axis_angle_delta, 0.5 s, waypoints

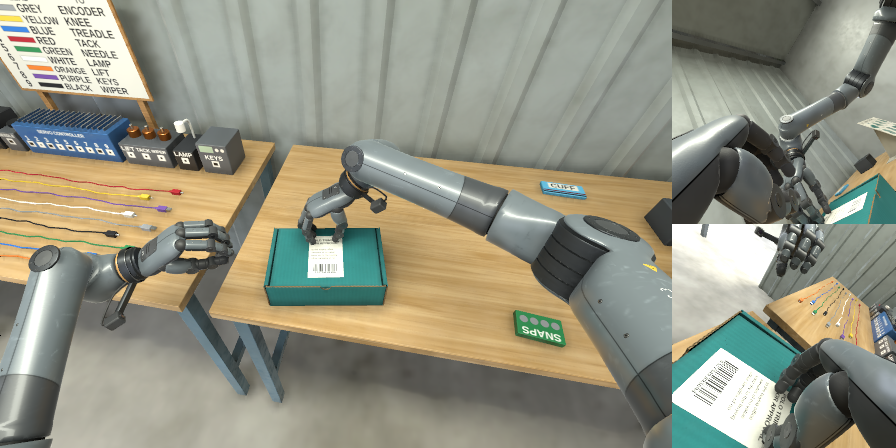R 605 27 96, -5 2 -100, 0 100 2, 35, tips 17 21 124, 26 72 125, 6 73 125, -15 72 121. L 496 211 168, 29 -83 -47, -14 45 -88, 13, tips 17 -32 123, 25 -62 124, 6 -61 124, -14 -62 121. Base. Head 0 46. Camera 130 0 628, 70 0 -72, 0 -100 0

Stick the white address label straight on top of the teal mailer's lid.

right position: -2.8 0.0 1.2; rotation: -0.40 0.76 -0.51 0.1; gripper: 3.4; thumb: 0.0 0.1 0.0; index: 0.0 0.0 0.0; middle: 0.0 0.0 0.0; ring: 0.0 0.0 0.0
left position: 0.1 0.0 -0.1; rotation: -0.43 0.44 -0.79 0.2; gripper: 1.3; index: 0.0 0.0 0.0; middle: 0.0 0.0 0.0; ring: 0.0 0.0 0.0
base: 0.0 0.0 0.0
